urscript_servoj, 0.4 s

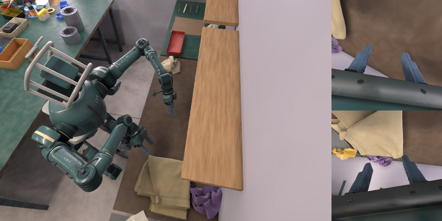R joints 107 12 -99 115 -117 93 82, 450 -1 975, 66 -10 -74, -24 91 -33, 60. L joints 124 74 -120 117 98 -62 59, 453 287 958, 34 -27 -90, -25 90 -37, 60. Torso joints 328. Base. Camera 681 -281 1929, -23 48 -85, 90 43 0
servoj([1.8623, 0.2089, -1.7355, 2.0033, -2.0362, 1.6261, 1.4278]) # right
rq_move(115) # right
servoj([2.1566, 1.2937, -2.0939, 2.0414, 1.7079, -1.0878, 1.0335]) # left
rq_move(115) # left
set_torso([0.328])
set_base([0.000, 0.000, 0.0000])

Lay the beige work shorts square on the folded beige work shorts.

servoj([1.8381, 0.0733, -1.8074, 1.9247, -2.0667, 1.6854, 1.4372]) # right
servoj([2.0207, 1.1474, -2.0807, 2.0037, 1.5757, -0.8067, 1.2148]) # left
rq_move(114) # left
set_base([0.000, 0.000, 0.0002])
